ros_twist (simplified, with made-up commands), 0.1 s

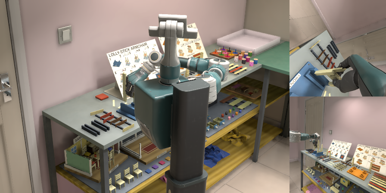R 580 -97 127, 38 18 -91, -34 94 4, 4, tips 14 35 124, 22 54 126, 7 55 125, -10 43 56, -22 42 51. Base. Camera -1165 732 1037, 80 -42 -43, -46 -89 1

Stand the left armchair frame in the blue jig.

twist: {linear: {x: 0.001, y: -0.015, z: -0.053}, angular: {x: 0.00, y: 0.00, z: 0.00}}
gripper: {position: 0.000}
thumb: {thumb_x: 0.000, thumb_y: 0.000, thumb_z: 0.000}
index: {index_x: 0.000, index_y: 0.000, index_z: 0.000}
middle: {middle_x: 0.000, middle_y: 0.000, middle_z: 0.000}
ring: {ring_x: 0.000, ring_y: 0.000, ring_z: 0.000}
little: {little_x: 0.000, little_y: 0.000, little_z: 0.000}
cmd_vel: {linear: {x: 0.000, y: 0.000}, angular: {z: 0.00}}
